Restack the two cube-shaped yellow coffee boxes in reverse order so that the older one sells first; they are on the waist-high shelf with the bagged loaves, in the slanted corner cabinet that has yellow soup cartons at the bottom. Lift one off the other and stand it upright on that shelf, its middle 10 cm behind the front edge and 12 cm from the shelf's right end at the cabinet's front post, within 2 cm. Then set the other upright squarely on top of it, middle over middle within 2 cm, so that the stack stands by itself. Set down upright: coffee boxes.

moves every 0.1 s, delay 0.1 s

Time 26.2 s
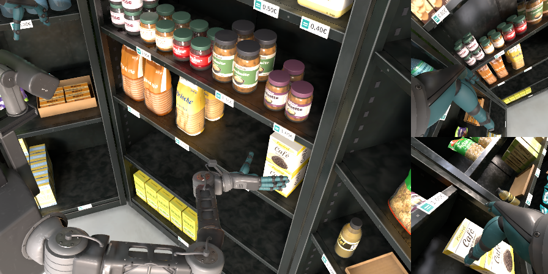C544 R551757482564499577577502436096t517490624i526639602m504641613r484638604e499735377 L360672554501600500439500421096t515512623i521394624m504394625r487393622e280683514

hold
hold
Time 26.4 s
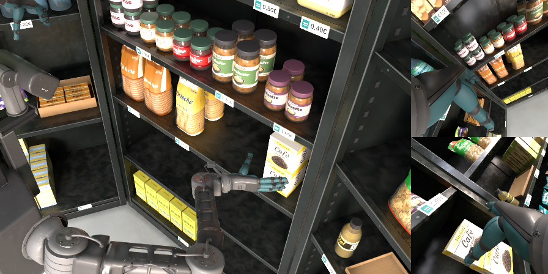C544 R551757482564499577577502436096t517490624i526639602m504641613r484638604e499735376 L360672554501600500439500421096t515512623i521394624m504394625r487393622e280683514

hold
hold
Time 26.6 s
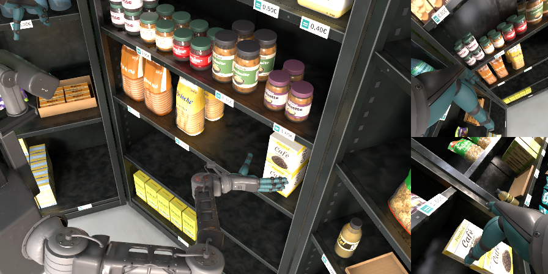C544 R551757482564499577577502436096t517490624i526639602m504641613r484638604e499735376 L360672554501600500439500421096t515512623i521394624m504394625r487393622e280683514

hold
hold
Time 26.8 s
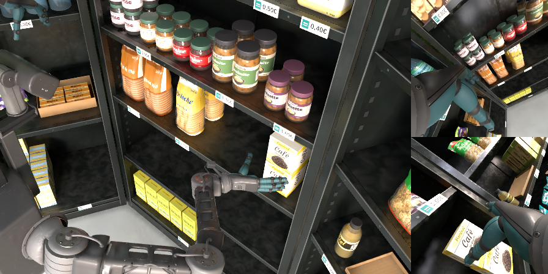C544 R551757482564499577577502436096t517490624i526639602m504641613r483638604e499735376 L360672554501600500439500421096t515512623i521394624m504394625r487393622e280683514

hold
hold
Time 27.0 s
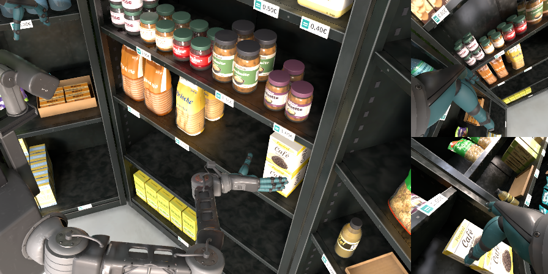C544 R551757482564499577577502436096t517490624i526639602m504641613r484638604e499735376 L360672554501600500439500421096t515512623i521394624m504394625r487393622e280683514

hold
hold
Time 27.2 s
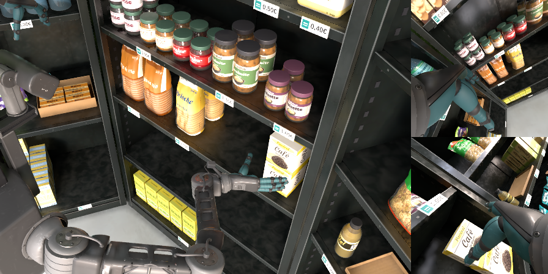C544 R551757482564499577577502436096t517490624i526639602m504641613r484638604e499735376 L360672554501600500439500421096t515512623i521394624m504394625r487393622e280683514

done
